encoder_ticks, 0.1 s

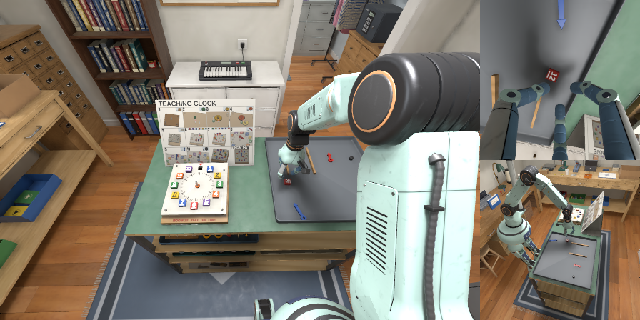R joints -3 31 102 0 41 -77, 499 23 92, 1 0 -100, 18 98 1, 38, tips 0 -27 147, 24 13 147, -23 14 146. Torso joints 304. Base. Head 0 50. Camera 47 210 702, 64 0 -77, 0 -100 0
2019,2404,3204,2047,2513,1175,38,0,-27,147,24,13,147,-23,14,146,304,0,0,2048,2048,2617

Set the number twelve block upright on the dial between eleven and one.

2038,2434,3208,2042,2485,1120,39,0,-27,146,24,13,147,-23,14,146,304,0,0,2048,2049,2617
